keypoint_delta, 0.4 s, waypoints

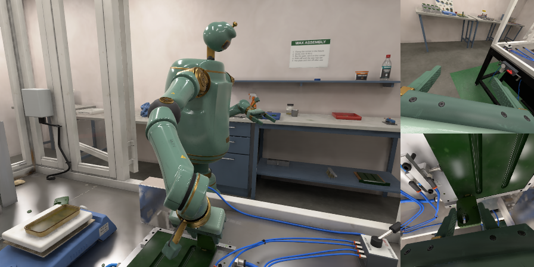R 14 367 503, 18 82 54, -94 -2 35, 46. L 396 237 1371, 57 34 -74, -80 3 -60, 110. Base. Camera 459, 0 22 98, 100 0 0

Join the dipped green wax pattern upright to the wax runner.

R500498500532501489468500511 L500500500 B500500500
